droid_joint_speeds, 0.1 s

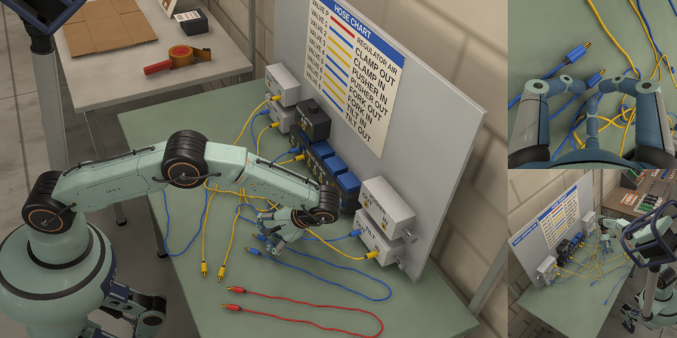R joints 3 50 60 14 94 -100, 494 33 26, -53 26 -81, 2 95 30, 22, tips 0 -19 132, 17 9 133, -17 9 132. Torso joints 221. Base. Camera 447 -811 1105, 1 72 -70, 100 -2 0

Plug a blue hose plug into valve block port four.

[-0.01, 0.02, 0.03, 0.00, -0.05, -0.01, 0.84, 0.000, 0.000, 0.000, 0.000, 0.000, 0.000, 0.000, 0.000, 0.000, 0.000, 0.000, 0.000, 0.00]
